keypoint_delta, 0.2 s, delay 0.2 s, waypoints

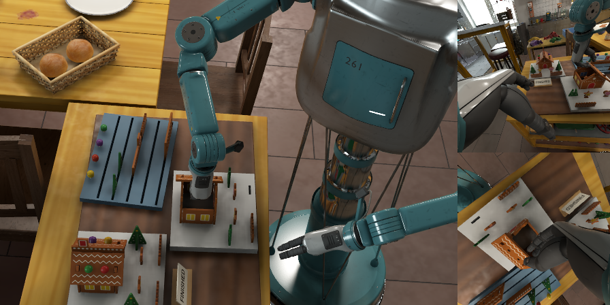R 34 1461 1230, -17 64 75, 0 76 -65, 13, tips 15 33 125, 21 61 126, 4 61 125. L 286 1383 985, -20 87 46, 92 1 39, 96, tips 15 12 123, 21 -106 124, 4 -106 125. Base. Camera 1624, 6 74 67, 100 -8 0

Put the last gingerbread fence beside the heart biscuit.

R447473560537519493519519483t500501500i500499500 L500500501500500499500500498 B500500500
